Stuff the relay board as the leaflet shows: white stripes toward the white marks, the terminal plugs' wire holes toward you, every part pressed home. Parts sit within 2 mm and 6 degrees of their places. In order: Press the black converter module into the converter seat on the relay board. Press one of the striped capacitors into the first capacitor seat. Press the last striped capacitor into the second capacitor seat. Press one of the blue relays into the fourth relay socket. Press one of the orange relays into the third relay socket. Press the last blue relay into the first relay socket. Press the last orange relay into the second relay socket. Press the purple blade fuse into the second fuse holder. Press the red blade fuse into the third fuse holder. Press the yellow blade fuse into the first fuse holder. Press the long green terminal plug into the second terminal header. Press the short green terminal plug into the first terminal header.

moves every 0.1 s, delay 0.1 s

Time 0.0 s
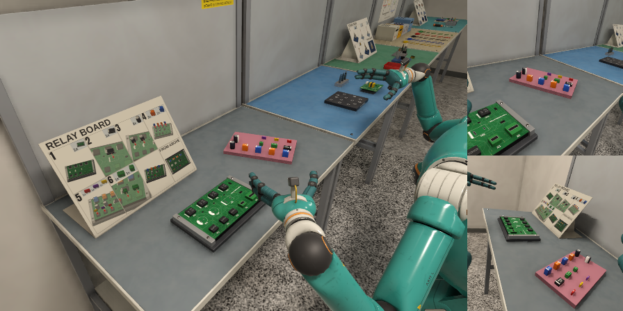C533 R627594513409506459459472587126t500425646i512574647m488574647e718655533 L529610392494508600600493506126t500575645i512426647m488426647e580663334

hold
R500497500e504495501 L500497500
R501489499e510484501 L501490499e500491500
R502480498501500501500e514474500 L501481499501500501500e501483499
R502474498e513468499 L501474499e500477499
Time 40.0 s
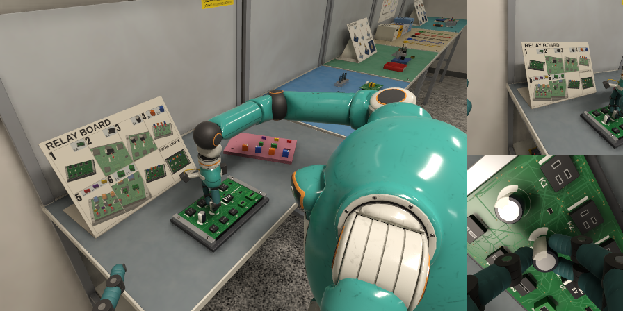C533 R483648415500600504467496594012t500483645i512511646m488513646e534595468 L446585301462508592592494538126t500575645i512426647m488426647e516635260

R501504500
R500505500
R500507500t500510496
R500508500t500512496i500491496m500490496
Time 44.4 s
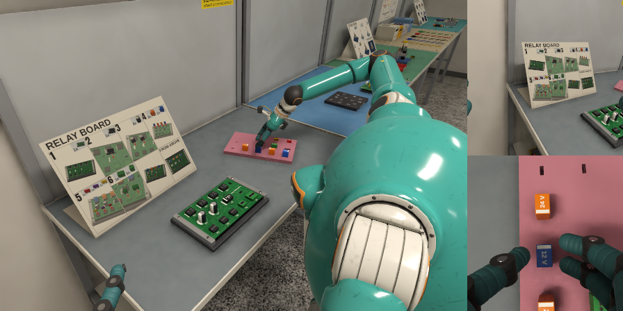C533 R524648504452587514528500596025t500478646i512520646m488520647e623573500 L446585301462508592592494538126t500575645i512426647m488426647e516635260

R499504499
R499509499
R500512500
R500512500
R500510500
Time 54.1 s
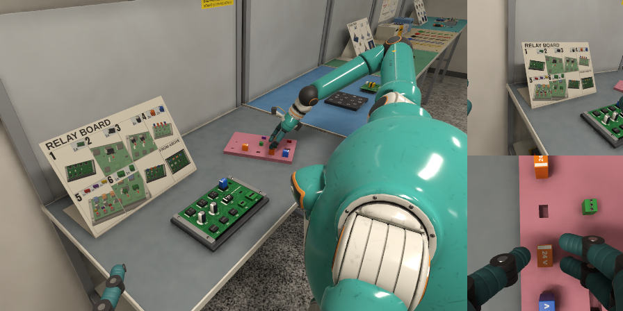C533 R537648500453587513528500596025t500479646i512520647m488520647e630561495 L446585301462508592592494538126t500575645i512426647m488426647e516635260

R500511500
R500513499
R500512499
R501510500
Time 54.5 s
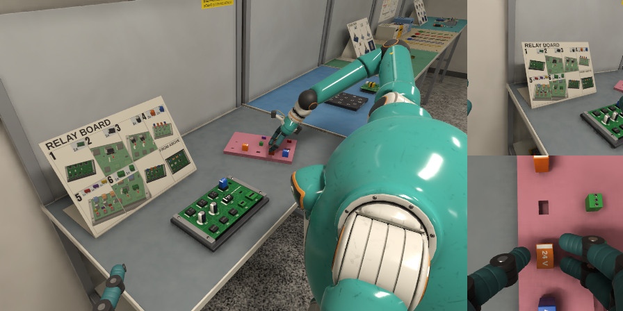C533 R537652500453587513528500596025t500479646i512520647m488520647e629564496 L446585301462508592592494538126t500575645i512426647m488426647e516635260

R501508500
R500504500
hold
hold
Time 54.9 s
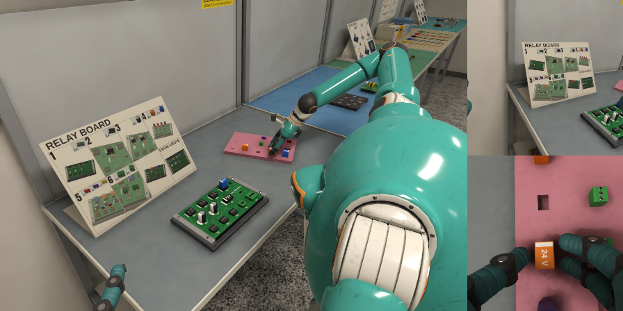C533 R537655500453587513528500596025t500479646i512520647m488520647e629565497 L446585301462508592592494538126t500575645i512426647m488426647e516635260

Rt500505500i500495500m500494500
hold
Rt500505500i500495500m500494500
Rt500505500i500495500m500494499
Rt500505500i500495500m500494499
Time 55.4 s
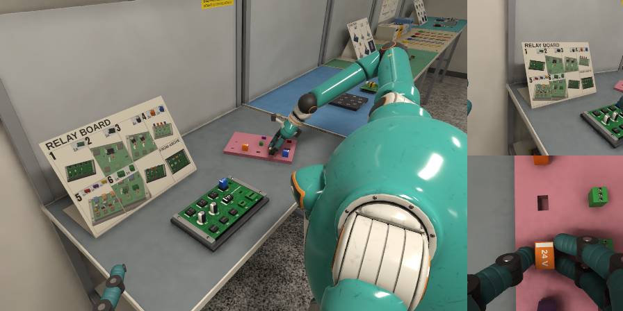C533 R537654500453587513528500596014t500484646i512515647m488514647e629565497 L446585301462508592592494538126t500575645i512426647m488426647e516635260

Rt500501499i500499499m500498499
Rt500509496i500494497m500493497
Rt500517492i500488495m500487495
Rt500522489i500484493m500483493
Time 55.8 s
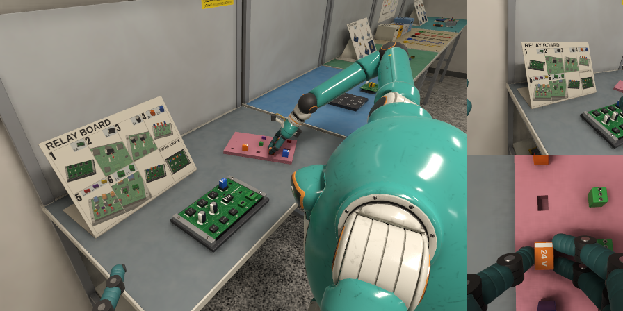C533 R537654500453587513528500596011t500485645i512514646m488513647e629565497 L446585301462508592592493538126t500575645i512426647m488426647e516635260

hold
R500499500t500520490
R500498500
R500495500
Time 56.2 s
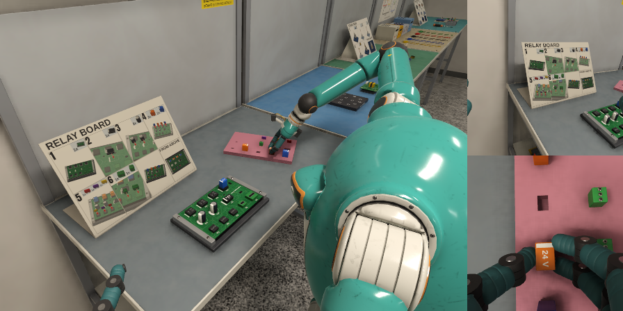C533 R537654500453587513528500596010t500486645i512514646m488513647e629565497 L446585301462508592592493538126t500575645i512426647m488426647e516635260

R500491500
R500489500
R500488499
R500491499
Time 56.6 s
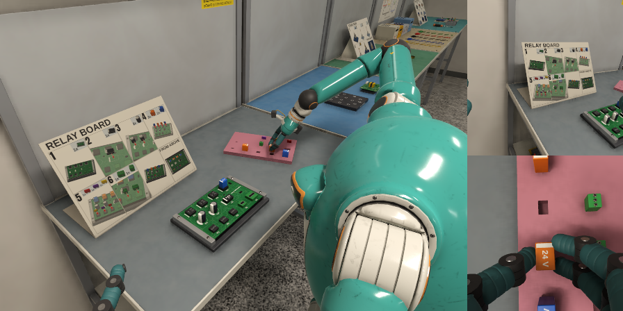C533 R537650500453587513528500596010t500486645i512514646m488513647e630562496 L446585301462508592592494538126t500575645i512426647m488426647e516635260

R500496500
hold
hold
hold
R499494499
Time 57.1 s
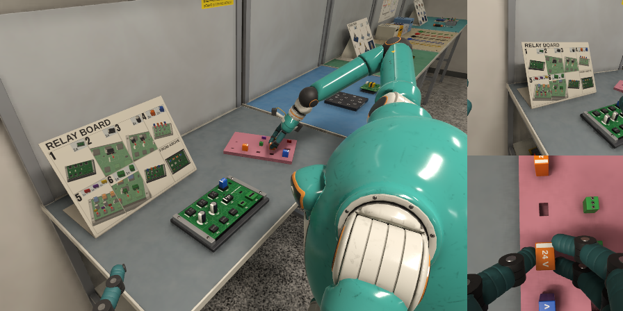C533 R537649500453587513528500596010t500486645i512514646m488513647e630561495 L446585301462508592592493538126t500575645i512426647m488426647e516635260

R497488497500499499500
R491482490500495499500
R483478480500490500500
R473477469500484500500
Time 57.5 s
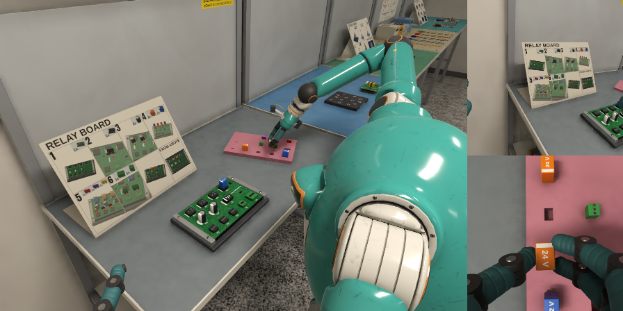C533 R534643497453588511523500597010t500486645i512514646m488513647e629561495 L446585301462508592592494538126t500575645i512426647m488426647e516635260

R466479459500479499500e477521514
R461484454500476499500
R458488452500475500500
R457493450499475500500
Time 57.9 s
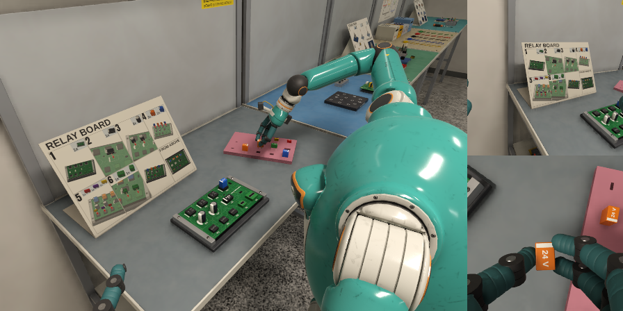C533 R519634478453588496491499600010t500486645i512514646m488513647e615573502 L446585301462508592592494538126t500575645i512426647m488426647e516635260

R457495450500474500500
R458499450500474500500
R458503450500475500500
R458507450500475500500e434521488
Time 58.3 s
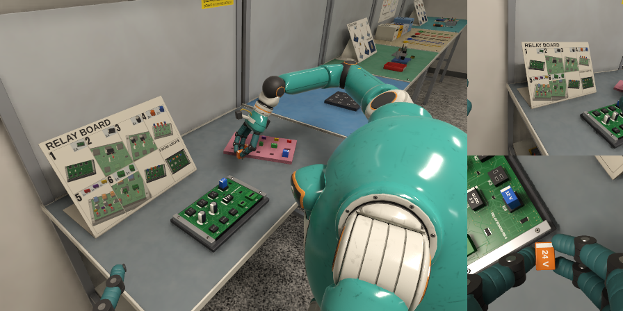C533 R501633456458588478453499588010t500486645i512514646m488513647e588587503 L446585301462508592592493538126t500575645i512426647m488426647e516635260

R459511452500476500500
R466517460500480500500
R475521469500485500500
R486522483500491500500
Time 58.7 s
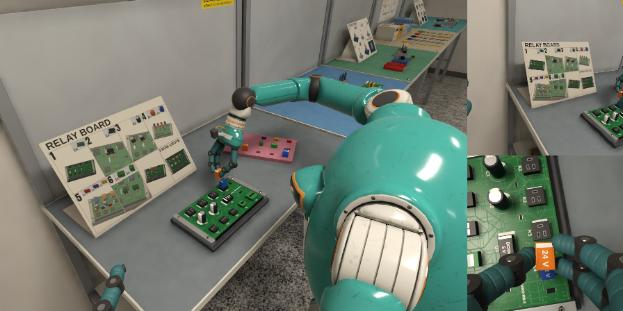C533 R485639436468589466427500568010t500486645i512514646m488513647e565595495 L446585301462508592592494538126t500575645i512426647m488426647e516635260

R495519494
R500511499
hold
hold
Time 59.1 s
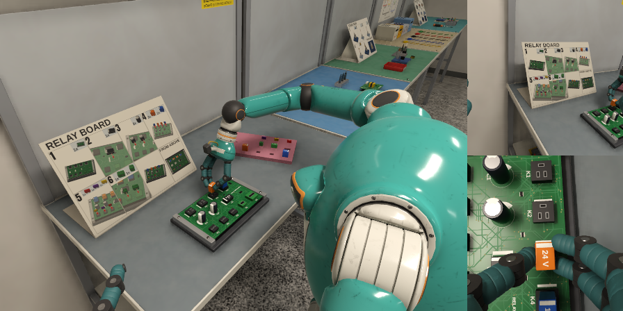C533 R482645433470589465423500564010t500486645i512514646m488513647e563598493 L446585301462508592592494538126t500575645i512426647m488426647e516635260

hold
R500501501500500502500
R501503501500500503500
R501503501
